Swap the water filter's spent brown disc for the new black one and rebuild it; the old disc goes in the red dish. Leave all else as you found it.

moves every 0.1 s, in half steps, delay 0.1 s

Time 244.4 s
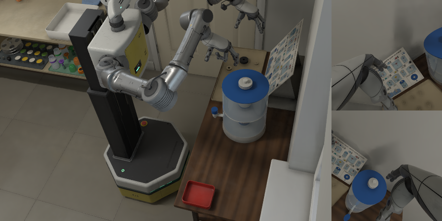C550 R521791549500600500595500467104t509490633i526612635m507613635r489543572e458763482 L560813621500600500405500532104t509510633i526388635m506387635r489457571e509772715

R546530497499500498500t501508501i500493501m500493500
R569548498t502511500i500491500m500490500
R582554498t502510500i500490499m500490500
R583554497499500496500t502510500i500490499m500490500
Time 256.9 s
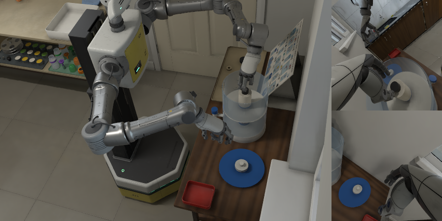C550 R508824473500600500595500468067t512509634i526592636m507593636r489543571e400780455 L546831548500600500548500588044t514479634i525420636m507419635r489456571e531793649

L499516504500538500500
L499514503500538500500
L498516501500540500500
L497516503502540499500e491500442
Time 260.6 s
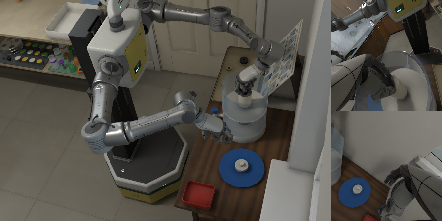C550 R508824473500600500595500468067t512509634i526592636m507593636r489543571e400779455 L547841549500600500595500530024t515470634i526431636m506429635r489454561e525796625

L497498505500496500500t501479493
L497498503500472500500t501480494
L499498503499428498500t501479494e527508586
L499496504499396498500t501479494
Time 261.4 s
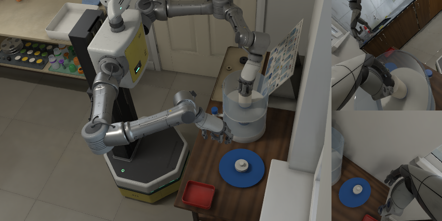C550 R508824473500600500595500468067t512509634i526592636m507593636r489543571e400780455 L547841549500600501531499595023t515469634i527431636m506429635r489453560e531794656

L499498503497396499500t501480494i497513496e500498538
L499498503496396499500t501480494e501528510
L499498503497390499500t501480494
L499498503499386498500t501480494
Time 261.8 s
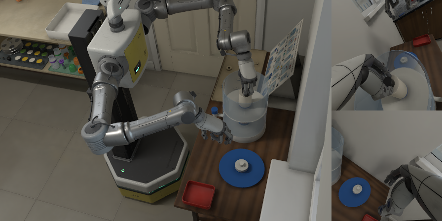C550 R508824473500600500595500468067t512509634i526592636m507593636r489543571e400780454 L547841549500600501467499594023t515469634i526431636m506429635r489453560e531794661

L501498502499384498500t501480494
L501498502499382498500t501480493e494492413
L501498504501382497500t501479493m500510496e488476401
L499498504502384499500t501479494m500509497e479464387
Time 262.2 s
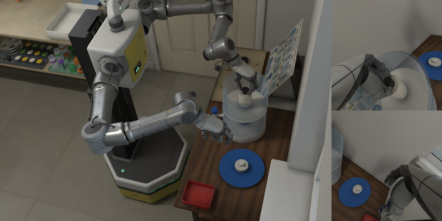C550 R508824473500600500595500468067t512509634i526592636m507593636r489543571e400780455 L547841548499600499408499540023t515470634i526431635m506430635r489453560e531796649

L499498504502384499500t501479494e469432388
L499498504504382499500t501479494m500508497e454408382
L498498507504382499500t501479494i498511497e441404381
L498498507502384499500t501478494e430414384
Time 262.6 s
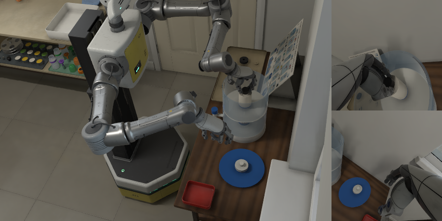C550 R508825473500600500595500468067t512509634i526592636m507593636r489543571e401780455 L547841548500600500409499459023t515471634i526432635m507431635r489453560e525783628

L498498507502384499500t501478494e420438381
L498498507502390499500t501478494e420472387
L497496505500430500500t501478494
L497496505500474500500t501478494m500507498e478506465
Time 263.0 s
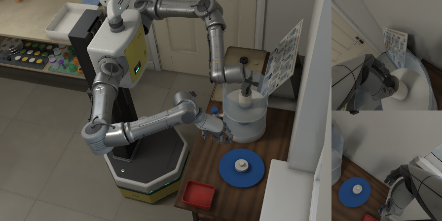C550 R508824473500600500595500468067t512509634i526592636m507593636r489543571e401780455 L547841549500600500468500405024t515472634i526433635m507431635r489453560e510769606

L498498507500496500500t501477493
L497498505t501477493
Lt501478493
L497498503500500500500t501477493m500507497
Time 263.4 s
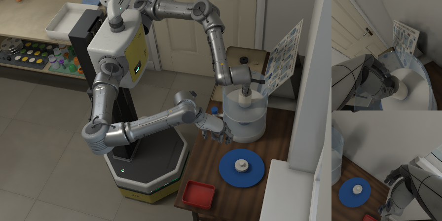C550 R508824473500600500595500468067t512509634i526592636m507593636r489543571e401780455 L547840549500600500481500402024t515471634i526433636m507431635r489453560e507768602

Lt501477493
Lt501477493
Lt501477493
Lt501480494i498509497m500507497
L499498504500502500500t500492498i499504499m500503499
Lt500501500i499500500m500499500e491500491
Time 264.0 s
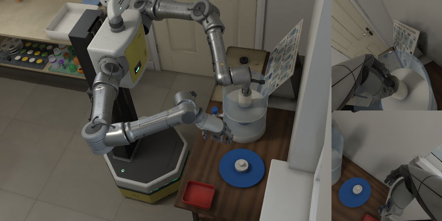C550 R508824473500600500595500468067t512509634i526592636m507593636r489543571e401780455 L547840549500600500481500402024t515471634i526432636m507430635r489453560e507768602

L499498504500502500500i500499500
L499498503500504500500m500499500e490500489
Lt500500499i500499500m500499500e490500489
L497498505500506500500t500501500i500498500m500498500
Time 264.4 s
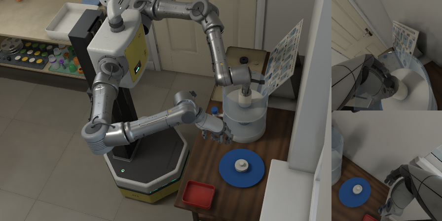C550 R508824473500600500595500468067t512509634i526592636m507593636r489543571e401780455 L547840549500600501479501402028t515473634i526431636m507429636r489453560e506766601

L499498504500540500500t499505500i500493500m500494500r500501502
L499498504500584500500t499509500i500489500m500491500r500501505
L497498503498610501500r500501506
L495496504498618501500t500502500r500501506
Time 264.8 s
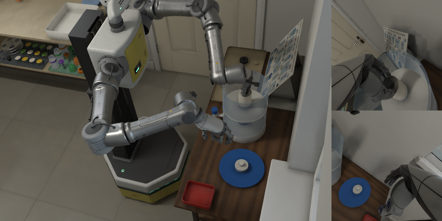C550 R508825473500600500595500468067t512509634i526592636m507593636r489543571e401780455 L547841549500600501452501412038t514478634i526424636m507423636r489454562e507761606

L497496503498618501500r500501505
L498498501498618501500t500497500r500502505
L498500501498618501500
L497498503496618501500e539506611
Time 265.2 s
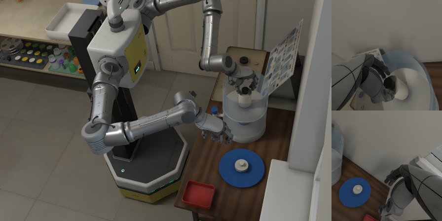C550 R508824473500600500595500468067t512509634i526592636m507593636r489543571e401780455 L547840549500600502403500476045t514480634i526419636m507419636r489456569e514754625

L495498504496618501500
L495498504496618501500e529522598
L497498505496610501500
L499496504496602501500
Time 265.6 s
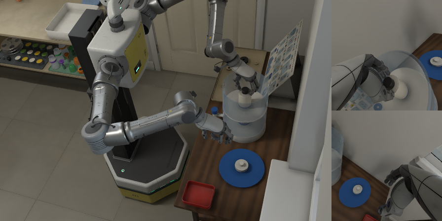C550 R508824473500600500595500468067t512509634i526592636m507593636r489543571e400780455 L546841548501600502417499556044t514479634i526419636m507419636r489457571e521755646

L499498503499592503500
L501496502498580501500
L502494499496572501500e519544513
L500496500496570501500e540604527
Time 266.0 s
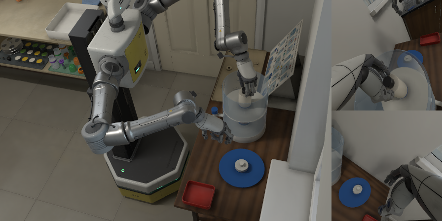C550 R508824473500600500595500468067t512509634i526592636m507593636r489543571e400780455 L546841549501600502469499595044t514479634i526419636m507419636r489457571e522755653

L499500504501580502500e548652518
L501500508501594502500
L498500507501606502500
L494496502501614502500
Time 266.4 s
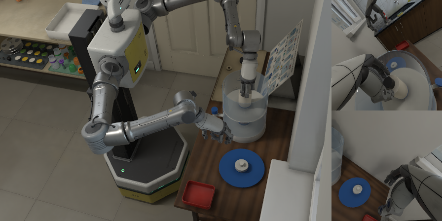C550 R508824473500600500595500468067t512509634i526592636m507593636r489543571e400780455 L547841549501600500534500594044t514479634i526419636m507419636r489457571e530783652

L494496500501616502500
L496498501501616502500e468526346
L496502506503590501500
L496498506504546501500e471494421
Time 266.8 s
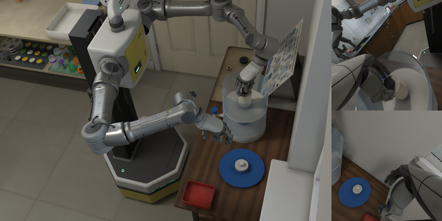C550 R508824473500600500595500468067t512509634i526592636m507593636r489543571e400780455 L547840548499600498592501540044t514479634i526419636m507419636r489457571e526790628

L498498507504512499500
hold
hold
hold
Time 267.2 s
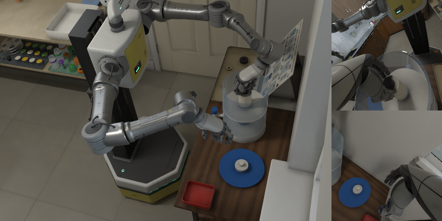C550 R508824473500600500595500468067t512509634i526592636m507593636r489543571e400780455 L546840549499600499596501530044t514479634i526419636m507419636r489457571e525789626

Lt500498500i500504499m500503499
Lt501496500i500507499m500506499
Lt501496500i500506500m500505500
Lt501496500i500504500m500504500
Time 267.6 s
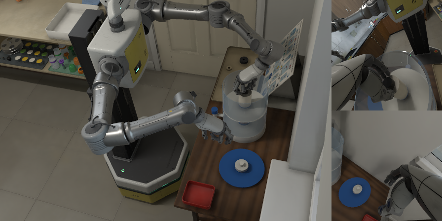C550 R508824473500600500595500468067t512509634i526592636m507593636r489543571e400780455 L546840549500600500595501530039t514477634i526422635m507422635r489457571e525789625

Lt501497500i500504500m500504500
Lt501497500i500505500m500505500
Lt501496500i500505500m500505500
Li500505500m500505500
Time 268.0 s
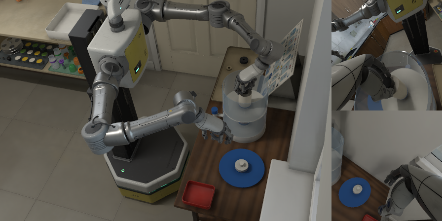C550 R508824473500600500595500468067t512509634i526592636m507593636r489543571e400780455 L547840549500600500595500530029t515473634i526428635m507427635r489457571e525789625

Lt500499500i499501500m500501500
Lt501491498i499504499m500504498r500499498
Lt501483495i498507497m499507496r500500497
Lt502479494i499510497m499510496r500500497
Lt501480494r500500497
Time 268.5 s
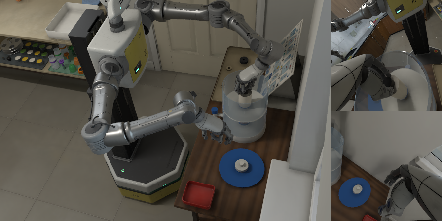C550 R508824473500600500595500468067t512509634i526592636m507593636r489543571e400780455 L547841549500600500595500530025t515471634i525430635m506429635r489456569e525789625

Lt501480494i499511497m500511497r500500497
Lt501480495r500500497
L497498503t501480494r500499497
Lt501480494m500510496r500499497
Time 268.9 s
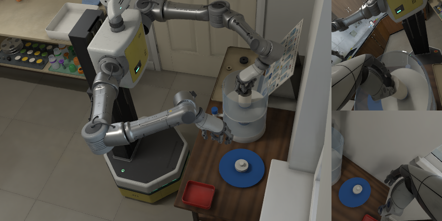C550 R508824473500600500595500468067t512509634i526592636m507593636r489543571e400780455 L547840549500600500595501530024t515471634i526431635m506430635r489456565e525789625

Lt501479494r500499497
Lt501479494r500499497
Lt501479494
Lt501479494r500499498
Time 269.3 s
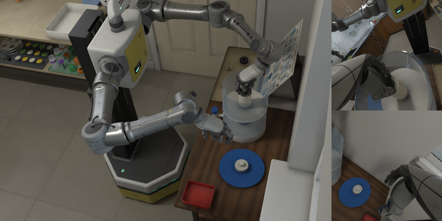C550 R508824473500600500595500468067t512509634i526592636m507593636r489543571e400780455 L547841549500600500595501530024t515471634i526431635m507430635r489455561e525789625

L497498503500498500500t501479494r500499499
Lt501479494
L497496503500496500500t501479494r500499500
L497496503500486500500t501479494
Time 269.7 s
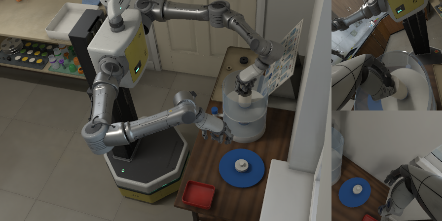C550 R508824473500600500595500468067t512509634i526592636m507593636r489543571e400780455 L547841549499600500595501531024t515471634i526431635m507430635r489454560e525789625

L499498503499446498500t501479494
L499498503499406498500t501479494e529480611
L499496504498386501500t501479494
L499496504498386501500t501480494
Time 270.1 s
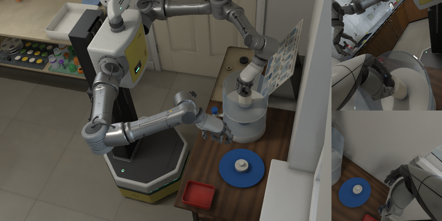C550 R508824473500600500595500468067t512509634i526592636m507593636r489543571e400780455 L547841548501600501572499569024t515470634i527431635m507430635r489453560e528787638

L499498503497394499500t501480494e495428580
L499498503497402499500t501480494
L499496503496412499500t501480494e472394518
L499496503496420499500t501480494
